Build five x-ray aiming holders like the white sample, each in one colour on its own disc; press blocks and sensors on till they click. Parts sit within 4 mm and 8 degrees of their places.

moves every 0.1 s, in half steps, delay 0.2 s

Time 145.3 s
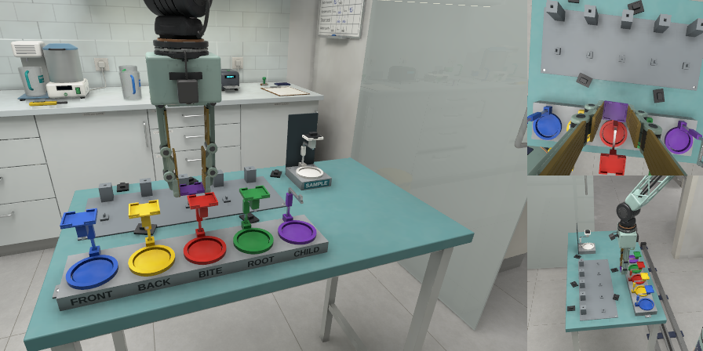C524 R468568399499600501595500532046e433397327

R603472498501500499500
R608486499
R609490498500498497500
R605494499
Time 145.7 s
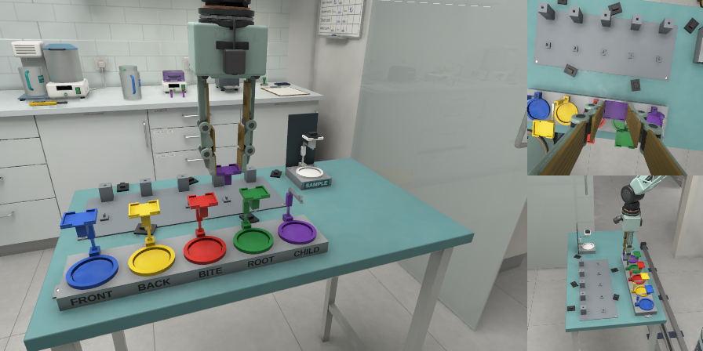C524 R487558399497600502594502533047e440397322

R601496497
R585504498502500496500
R567514499
R540518499
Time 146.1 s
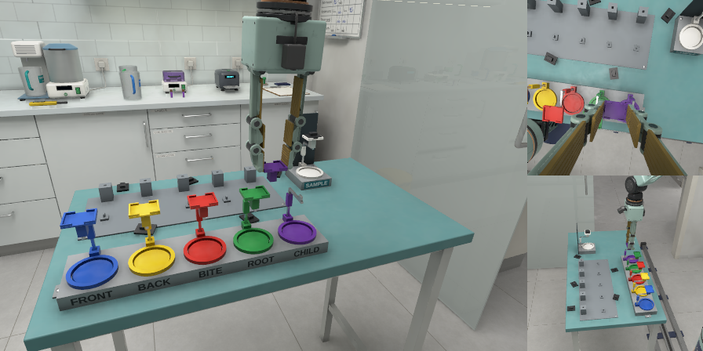C524 R509556399497600502594503534047e452401324

R518518499
R504512499
R500506500
hold
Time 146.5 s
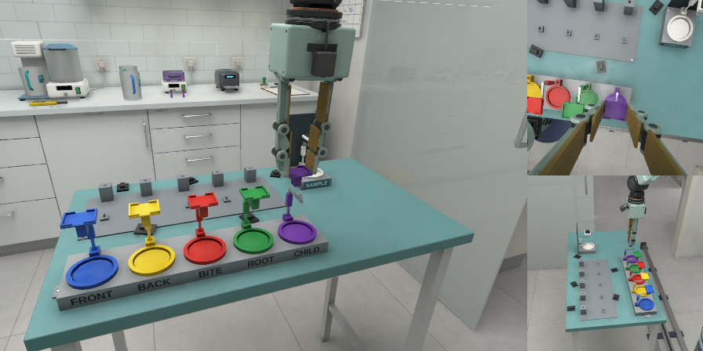C524 R519559398497600503594502534047e458404325

hold
R505504490
R509508481
R510510478
